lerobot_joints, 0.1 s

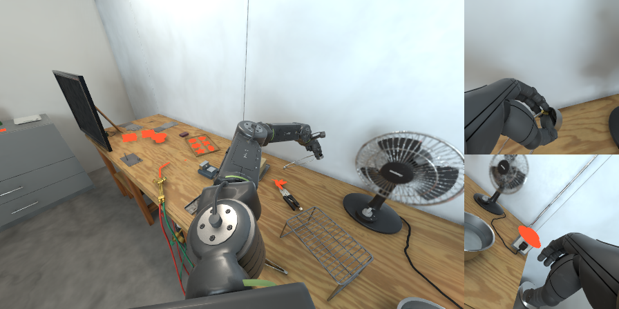R joints 55 65 -48 120 73 -48 11, 522 -179 1021, 26 22 -94, 72 60 35, 46, tips 13 10 105, 18 68 105, 3 69 105, -11 69 102, -23 71 92. L joints 106 77 -122 55 -68 32 -147, 554 665 968, 42 -32 -85, -61 -80 0, 26, tips 13 -18 104, 20 -58 105, 6 -56 105, -9 -36 47, -18 -35 43. Torso joints 692. Base. Head 83 33. Camera 64 90 1383, 10 83 -54, 99 -12 0
{"right_j1.pos": 54.8, "right_j2.pos": 65.1, "right_j3.pos": -47.8, "right_j4.pos": 119.9, "right_j5.pos": 72.7, "right_j6.pos": -48.4, "right_j7.pos": 11.0, "right_grip.pos": 57, "right_thumb_x.pos": 12.6, "right_thumb_y.pos": 9.8, "right_thumb_z.pos": 104.8, "right_index_x.pos": 17.6, "right_index_y.pos": 68.4, "right_index_z.pos": 105.5, "right_middle_x.pos": 3.0, "right_middle_y.pos": 68.8, "right_middle_z.pos": 105.3, "right_ring_x.pos": -10.5, "right_ring_y.pos": 69.3, "right_ring_z.pos": 102.3, "right_little_x.pos": -23.5, "right_little_y.pos": 70.7, "right_little_z.pos": 92.0, "left_j1.pos": 106.4, "left_j2.pos": 77.5, "left_j3.pos": -122.1, "left_j4.pos": 55.1, "left_j5.pos": -68.3, "left_j6.pos": 32.1, "left_j7.pos": -146.8, "left_grip.pos": 32, "left_thumb_x.pos": 13.3, "left_thumb_y.pos": -18.5, "left_thumb_z.pos": 104.4, "left_index_x.pos": 20.5, "left_index_y.pos": -57.8, "left_index_z.pos": 105.2, "left_middle_x.pos": 5.8, "left_middle_y.pos": -55.8, "left_middle_z.pos": 105.3, "left_ring_x.pos": -8.8, "left_ring_y.pos": -36.1, "left_ring_z.pos": 47.2, "left_little_x.pos": -18.2, "left_little_y.pos": -34.7, "left_little_z.pos": 43.0, "t1.pos": 691.9, "forward.pos": 0.0, "left.pos": 0.0, "turn_left.pos": 0.0, "pan.pos": 83.1, "tilt.pos": 32.9}

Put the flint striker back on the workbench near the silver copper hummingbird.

{"right_j1.pos": 54.8, "right_j2.pos": 65.1, "right_j3.pos": -47.8, "right_j4.pos": 119.9, "right_j5.pos": 72.7, "right_j6.pos": -48.4, "right_j7.pos": 11.0, "right_grip.pos": 57, "right_thumb_x.pos": 12.1, "right_thumb_y.pos": 9.3, "right_thumb_z.pos": 104.4, "right_index_x.pos": 17.5, "right_index_y.pos": 68.0, "right_index_z.pos": 105.5, "right_middle_x.pos": 3.1, "right_middle_y.pos": 69.0, "right_middle_z.pos": 105.8, "right_ring_x.pos": -10.5, "right_ring_y.pos": 69.5, "right_ring_z.pos": 102.3, "right_little_x.pos": -23.4, "right_little_y.pos": 70.7, "right_little_z.pos": 92.0, "left_j1.pos": 98.4, "left_j2.pos": 70.5, "left_j3.pos": -125.7, "left_j4.pos": 52.4, "left_j5.pos": -74.1, "left_j6.pos": 28.3, "left_j7.pos": -141.3, "left_grip.pos": 13, "left_thumb_x.pos": 15.4, "left_thumb_y.pos": -45.1, "left_thumb_z.pos": 95.4, "left_index_x.pos": 17.6, "left_index_y.pos": -39.8, "left_index_z.pos": 99.2, "left_middle_x.pos": 5.5, "left_middle_y.pos": -44.8, "left_middle_z.pos": 100.8, "left_ring_x.pos": -9.0, "left_ring_y.pos": -36.4, "left_ring_z.pos": 47.1, "left_little_x.pos": -17.6, "left_little_y.pos": -33.9, "left_little_z.pos": 43.6, "t1.pos": 691.9, "forward.pos": -0.1, "left.pos": 0.0, "turn_left.pos": 0.0, "pan.pos": 83.1, "tilt.pos": 32.9}
